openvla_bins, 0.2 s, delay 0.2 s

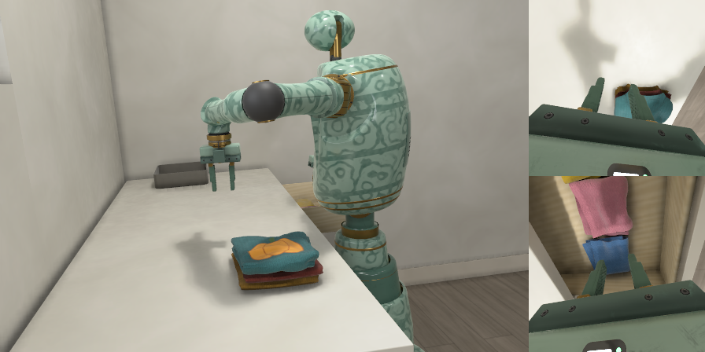R 241 33 1966, -8 98 19, 97 4 23, 37. L -118 30 1300, 6 97 21, 100 -6 -2, 41. Base. Camera 1282, -6 -97 -22

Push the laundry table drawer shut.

140 121 141 123 127 141 77 128 128 128 128 128 128 95 128 128 128
